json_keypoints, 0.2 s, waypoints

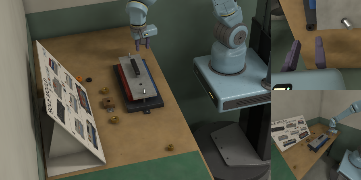R 452 -40 80, 1 0 -100, 99 16 1, 33. Base. Camera 808 1521 1106, -16 -77 -62, -97 24 -4
{"arm": {"points": [450.3, -39.5, 200.2, 425.7, -43.6, 79.8, 477.9, -35.4, 80.5]}, "base": [0.0, 0.0, 0.000]}

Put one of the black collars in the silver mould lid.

{"arm": {"points": [448.5, -45.0, 170.2, 423.9, -49.7, 49.9, 476.0, -41.3, 50.5]}, "base": [0.0, -0.1, 0.000]}
